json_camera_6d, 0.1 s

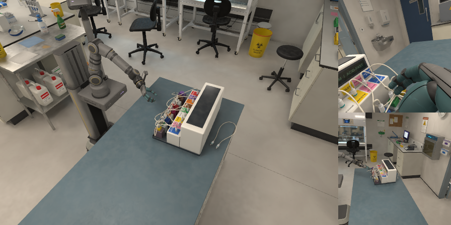R -96 -100 1345, 86 47 20, -23 70 -67, 40, tips 12 13 104, 20 66 105, 5 66 105. Base. Camera 1977, -1 -69 -72
{"arm": {"position": [-0.096, -0.100, 1.345], "rotation": [0.460, -0.530, -0.713, -0.232, 0.703, -0.672], "gripper": 0.040, "thumb": [0.012, 0.013, 0.104], "index": [0.020, 0.066, 0.105], "middle": [0.005, 0.066, 0.105]}, "base": [0.000, 0.000, 0.000]}

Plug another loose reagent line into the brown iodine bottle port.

{"arm": {"position": [-0.135, -0.125, 1.348], "rotation": [0.564, -0.471, -0.678, -0.231, 0.698, -0.678], "gripper": 0.041, "thumb": [0.012, 0.013, 0.104], "index": [0.020, 0.066, 0.105], "middle": [0.005, 0.066, 0.105]}, "base": [0.000, 0.000, 0.000]}
